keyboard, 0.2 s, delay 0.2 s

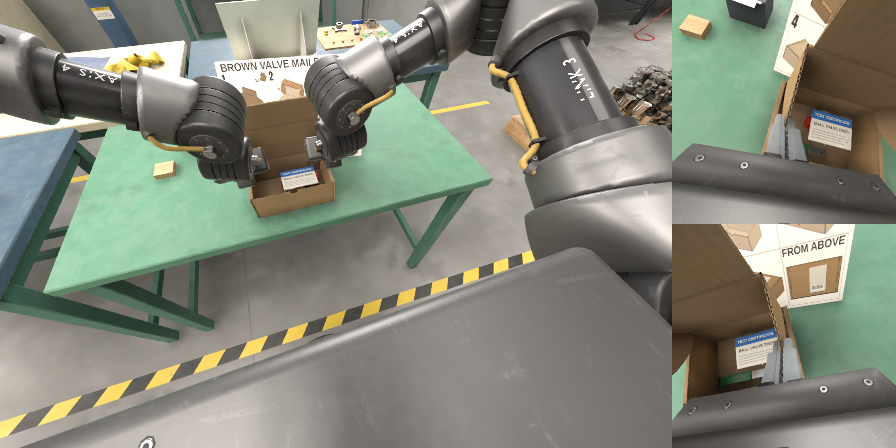R -30 405 489, -18 74 65, 97 2 25, 2. L -222 407 429, -22 74 64, 94 -2 34, 2. Base. Camera 556, 0 83 55, 100 0 0

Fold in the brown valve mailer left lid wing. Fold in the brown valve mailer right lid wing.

R> d1 f5 s2 i3 j1 x2 L> d1 f5 s3 i3 j1 x2
